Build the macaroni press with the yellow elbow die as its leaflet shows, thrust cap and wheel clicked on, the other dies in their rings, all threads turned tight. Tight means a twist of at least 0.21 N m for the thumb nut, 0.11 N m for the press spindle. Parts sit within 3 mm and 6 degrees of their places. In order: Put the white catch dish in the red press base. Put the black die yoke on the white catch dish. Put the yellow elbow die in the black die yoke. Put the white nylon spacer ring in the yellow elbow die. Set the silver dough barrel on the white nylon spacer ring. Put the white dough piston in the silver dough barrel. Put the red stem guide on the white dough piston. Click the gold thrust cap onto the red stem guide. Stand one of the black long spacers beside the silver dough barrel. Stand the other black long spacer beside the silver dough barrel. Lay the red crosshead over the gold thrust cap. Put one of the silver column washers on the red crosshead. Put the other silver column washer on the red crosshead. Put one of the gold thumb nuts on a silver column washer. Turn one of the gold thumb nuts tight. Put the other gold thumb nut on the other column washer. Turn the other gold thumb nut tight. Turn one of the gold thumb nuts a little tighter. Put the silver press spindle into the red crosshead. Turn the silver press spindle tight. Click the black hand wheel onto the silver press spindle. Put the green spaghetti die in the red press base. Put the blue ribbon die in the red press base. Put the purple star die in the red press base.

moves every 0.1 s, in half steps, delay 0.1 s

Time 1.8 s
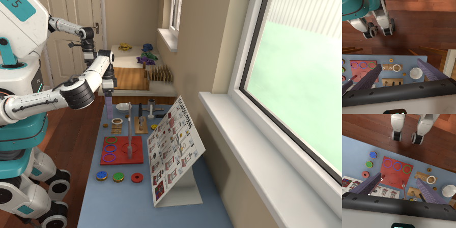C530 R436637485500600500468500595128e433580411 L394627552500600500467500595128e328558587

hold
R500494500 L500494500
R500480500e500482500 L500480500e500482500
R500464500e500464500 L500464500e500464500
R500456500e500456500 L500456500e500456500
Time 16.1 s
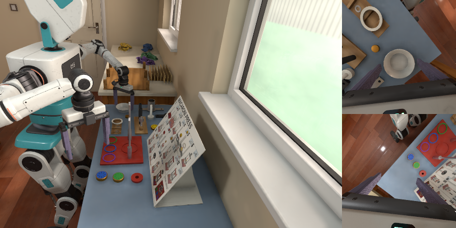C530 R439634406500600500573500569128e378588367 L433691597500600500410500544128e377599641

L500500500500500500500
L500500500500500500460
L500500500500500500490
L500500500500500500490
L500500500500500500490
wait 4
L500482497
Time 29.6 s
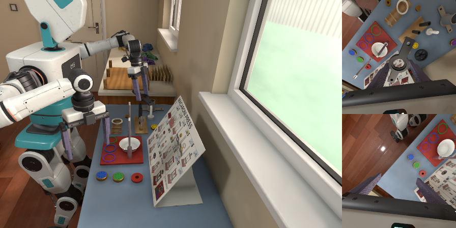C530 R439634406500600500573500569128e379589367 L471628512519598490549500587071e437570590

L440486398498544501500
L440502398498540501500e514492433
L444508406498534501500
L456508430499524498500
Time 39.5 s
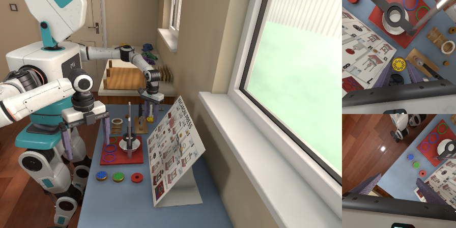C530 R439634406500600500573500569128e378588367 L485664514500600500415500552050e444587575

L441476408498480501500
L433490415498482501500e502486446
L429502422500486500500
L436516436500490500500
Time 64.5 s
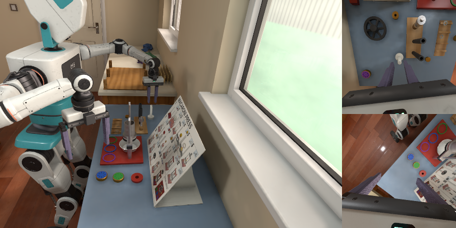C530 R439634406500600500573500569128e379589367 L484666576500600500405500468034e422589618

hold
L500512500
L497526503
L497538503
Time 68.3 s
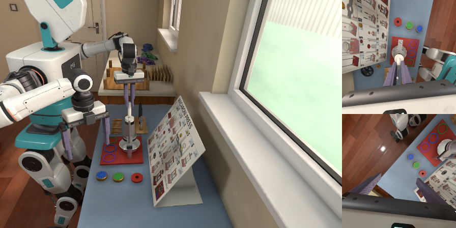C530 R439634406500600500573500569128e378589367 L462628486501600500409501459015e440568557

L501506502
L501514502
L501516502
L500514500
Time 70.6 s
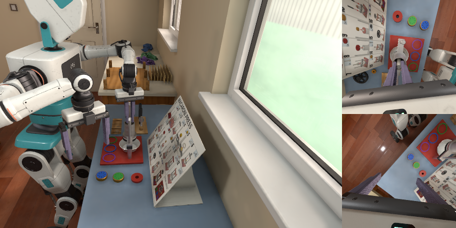C530 R439634406500600500573500569128e378588367 L462650486500600500409501459015e443578558

hold
L500502500500500500500
hold
hold
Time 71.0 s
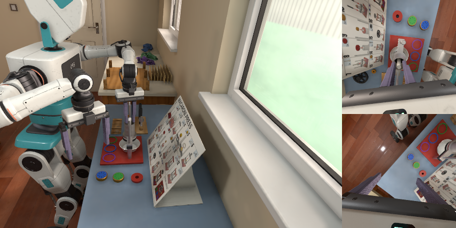C530 R439634406500600500573500569128e378589367 L462651486500600500409500459028e443578558

hold
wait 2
R511514507500502500500 L500482500
R524532516500502500491 L498460501
R539554527500504500500 L500434506
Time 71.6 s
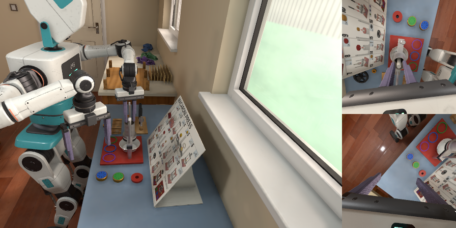C530 R441637407500600500574500568128e381588367 L462647486500600500409500459028e443576558

R552572537500506500472 L497414515500498500500
R563584544500506500500 L489410543500494500500
R566588547500508500480 L484418574500488500500
R567590548500510497500 L479444596501484502500
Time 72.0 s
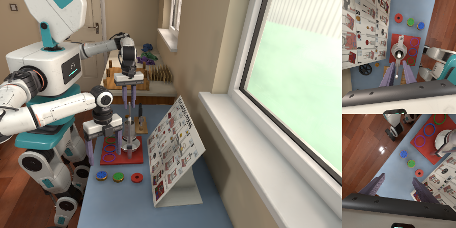C530 R454655416499600500577501564080e395590371 L460628495501600500411501454028e440567568

R570590548500508497494e572514533 L474472608501480502500
R568592547500508497500 L472496618501476502500
R568590547500508497500 L472510625501474502500
R564586545500508497500 L471516627500472503500e452510619
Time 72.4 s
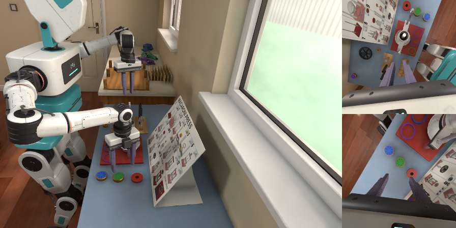C530 R469675427499600500581501559074e412594380 L454625520501600500420501440028e434566592

R559576539500506497500 L471518627500470503500
R543556529500504497500 L469518628501470502500
R528536518 L469518628501472502500
R515516508 L468518626501472502500
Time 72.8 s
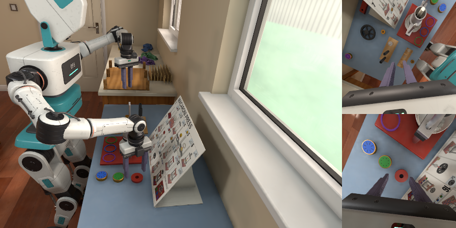C530 R478688434499600500583501556074e422600389 L448629548501600499435500424028e419571617

L470520625503474503500
L471518621503478503500
R502500499 L474516611501480502500
L480514582503486500500
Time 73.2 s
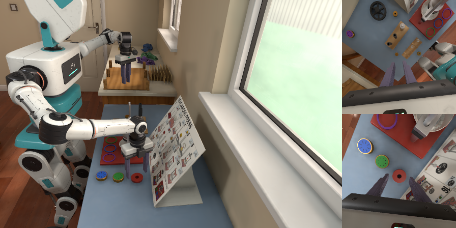C530 R479688434500600500583500556074e422601389 L441632574501600499449499414028e398580634

L487510553503492500500
L494504526
L499502508501500502500
hold
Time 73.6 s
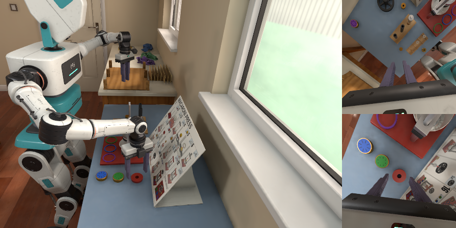C530 R479688434500600500583500556074e422601389 L440633581501600500452500412028e392583637

hold
R500518503
R500534503
R501536502
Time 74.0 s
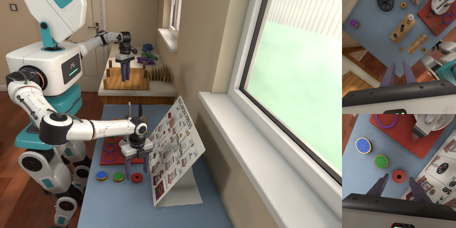C530 R479692434500600500583500556074e422602390 L440633581500600500452500412028e392583637

R501530502500500500460
R500518500500500500460
R499506498500500500460
hold
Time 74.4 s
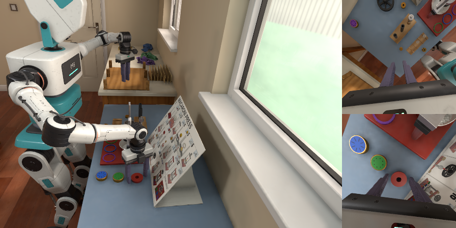C530 R479696434500600500583500556055e423604391 L440633581500600500452500412028e392583637

R500500500500500500460
R500500500500500500490
R500500500500500500490
R500500500500500500490
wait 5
R501480502
R505456506
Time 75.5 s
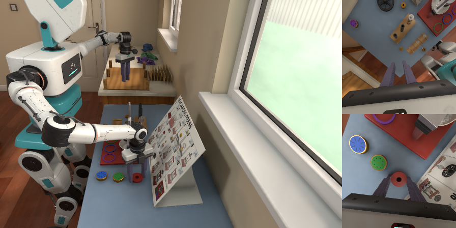C530 R479696434500600500583500556055e423604391 L440633581500600500452500412028e392583637

R512428521
R518410537e519460516
R522404554e531456531
R525408570500498500500 Le497496500
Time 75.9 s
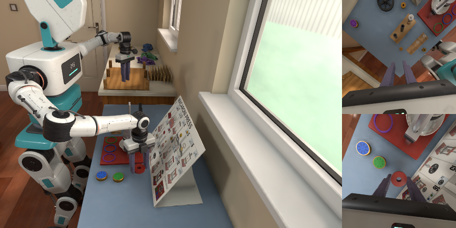C530 R482679440500600500583500556055e426596394 L440633581500600500452500412028e392582637

R521416581500496500500
R512418589501494502500 L500498500
R495422590500494500500
R480422588500494500500
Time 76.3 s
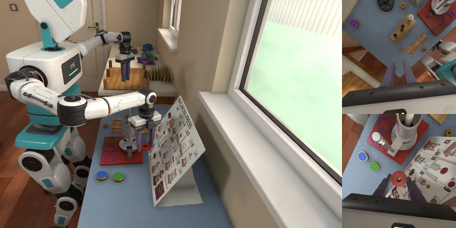C530 R486660458500600500581500559055e434588406 L440633581500600500452500412028e392582637

R461422580500494500500
R446426572500494500500
R429440565
R419460556501496502500
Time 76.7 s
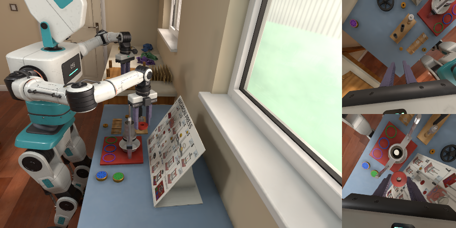C530 R476644476501600500578500562055e436580412 L440633581500600500452500412028e392582637

R431480540
R451496526
R473502512
hold
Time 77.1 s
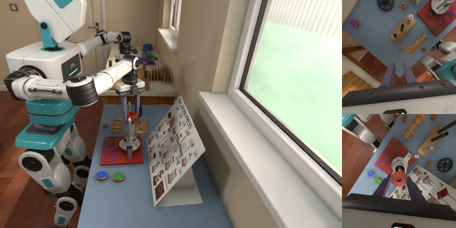C530 R462640483501600500577500563055e437579413 L440633581500600500452500412028e392582637

hold
hold
hold
R501508510
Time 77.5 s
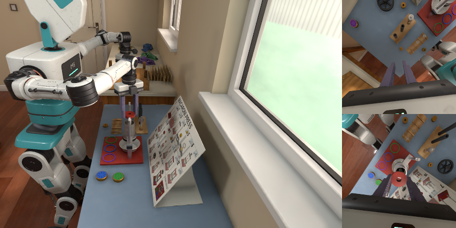C530 R462640483500600500577500563055e437579413 L440633581500600500452500412028e392582637

R500514518e507498518
R499514514
R498512507
R498514501
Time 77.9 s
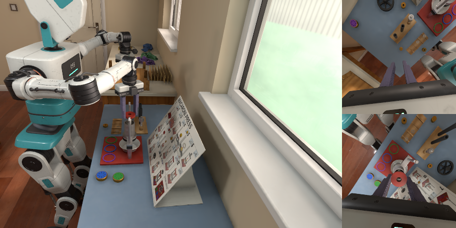C530 R462643486500600500577500563055e438579415 L440633581500600500452500412028e392582637

R500512500
R500508500
R500502500
hold
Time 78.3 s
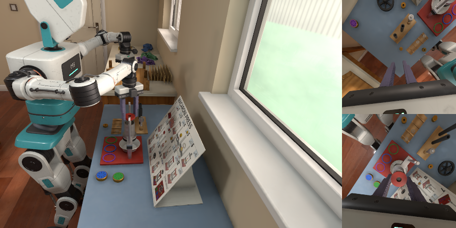C530 R462645486500600500577500563055e438580415 L440633581500600500452500412028e392582637

hold
R500512500
R500524500
R500528500
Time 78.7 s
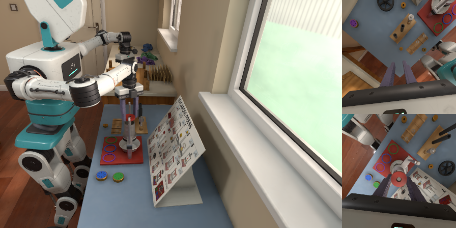C530 R462647486500600500577500563055e438581415 L440633581500600500452500412028e392582637

R500526500
R500522500
R500516500
R500508500
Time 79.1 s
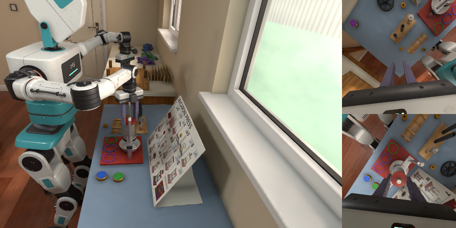C530 R462652486500600500577500563055e438584415 L440633581500600500452500412028e392582637

hold
hold
R500504500500500500513
hold
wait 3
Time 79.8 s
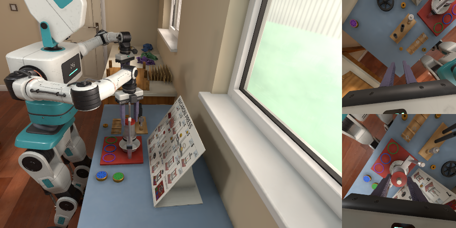C530 R462653486500600500577500563068e438584415 L440633581500600500452500412028e392582637

R500498500
hold
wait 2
R500480500 L500516497500496500500
R499460498 L503538495500492500505
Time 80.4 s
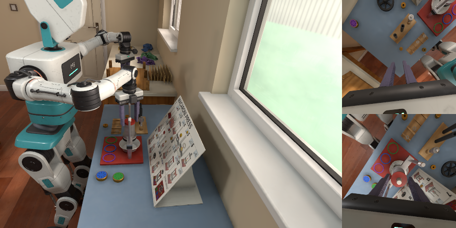C530 R462652486500600500577500563068e438583415 L440634581500600500452500412028e392582637

R497444487500502500500 L504566492500484500500
R493434470500506500500 L505590488500474500513
R484424443501514502500 L506604485500466500500
R477422423500520503500 L507612484500462500505
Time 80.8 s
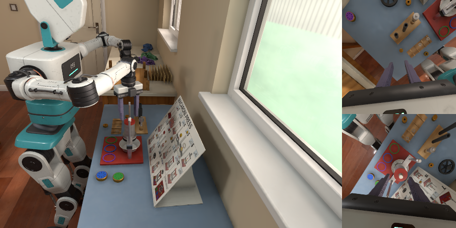C530 R460639482500600500580500561068e434577408 L441650578500600500466500406041e394586636

R476434418498524501500 L509614482499462498500
R476452418498526501500e450478438 L509614482500462497500e529522488
R473476403498532501500 L506606485500466497500e532520486
R469498385498540501500 L507592486499472498500
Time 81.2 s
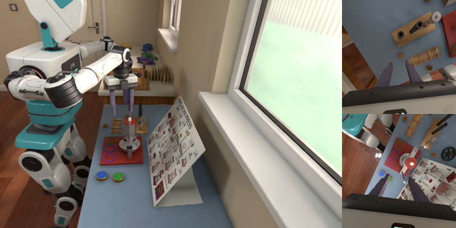C530 R455626463500600500590500545068e422573393 L442675575499600500494500400046e401592634

R464512376498546501500 L504568489499482498500
R463518372498548501500 L505544493499490498500
R463520372500546500500 L503522497
R462522375498544501500
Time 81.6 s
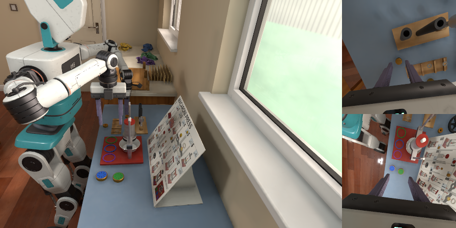C530 R448628436500600501599500511068e401581375 L443689573499600500507500400046e404596632

R466520379498538501500 L500500500502500499500
R468518388498532501500
R476514416498522501500
R483508446498512501500
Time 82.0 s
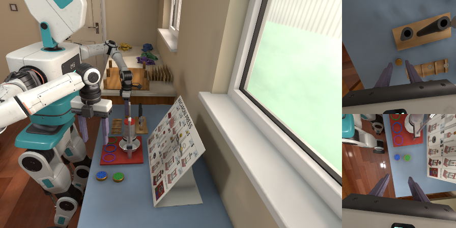C530 R440633411500600501599500484068e381588367 L443689573500600500507500400046e404596632

R494504474
R499502493497502500500
hold
hold
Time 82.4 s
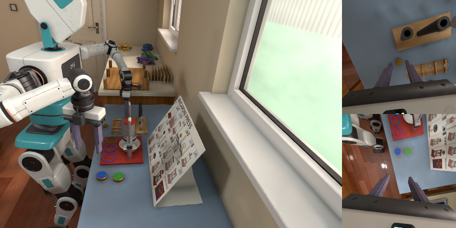C530 R439633406500600500598500481068e379589367 L443689573500600500507500400046e404596632

hold
hold
L500516500
L498534501
